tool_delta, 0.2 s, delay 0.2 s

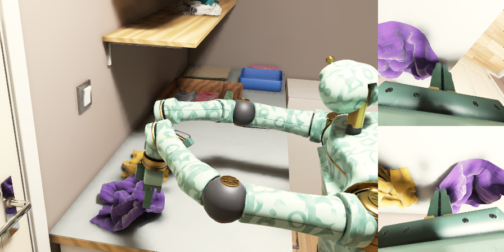R -94 638 1130, -21 98 5, 7 7 -100, 2. L -98 638 949, -19 98 2, 8 4 -100, 2. Base. Camera 740, 1 39 92, 100 -3 0

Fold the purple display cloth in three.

R524505436502490501501 L530530437503488500501 B500500500
